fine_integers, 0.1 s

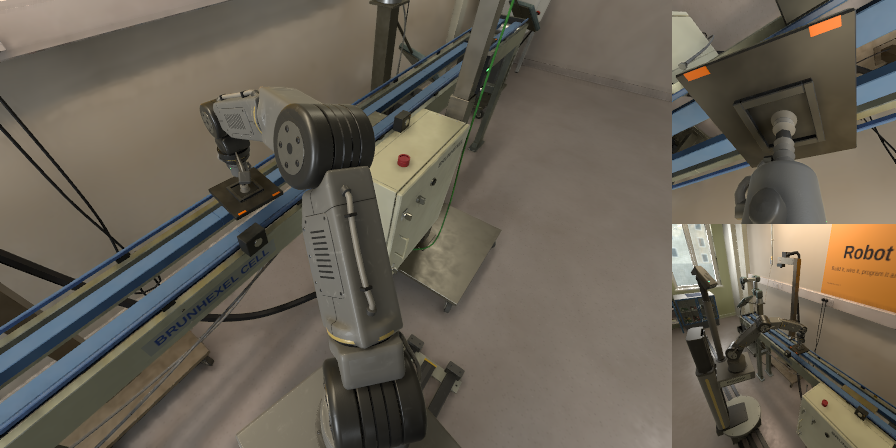R 609 -83 100, 0 0 -100, 0 100 0, 0. Base. Head -38 48. Camera 2 103 630, 53 -41 -74, -62 -79 0
60865,-8307,9984,-4,-31412,-12,0,0,0,0,-6630,8386

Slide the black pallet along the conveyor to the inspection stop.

60879,-8272,10074,-2,-31418,0,0,1408,-6002,-170,-6609,8392
